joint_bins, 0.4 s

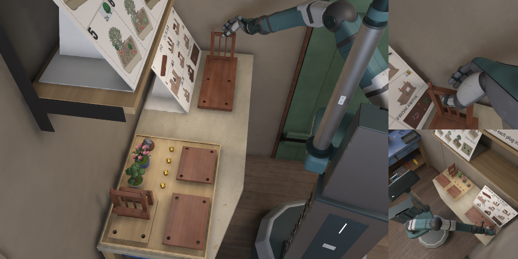R joints -56 48 81 -6 60, 460 659 1042, -15 72 -68, 98 21 1, 28, tips 15 25 124, 21 69 126, 4 69 125. Torso joints 684. Base. Camera -859 308 2010, 59 22 -77, 35 -94 0

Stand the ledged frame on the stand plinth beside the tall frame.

132 112 128 149 124 75 128 128 128 128 128 128 128 128 128 128 128 128 128
